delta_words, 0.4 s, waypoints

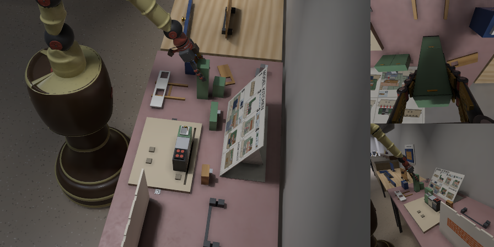R 52 1353 1336, 47 88 -5, 12 -1 99, 59. Base. Camera 1511, -2 79 61, 100 2 0

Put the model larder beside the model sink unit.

R left 2 up 38 near 8 close 9
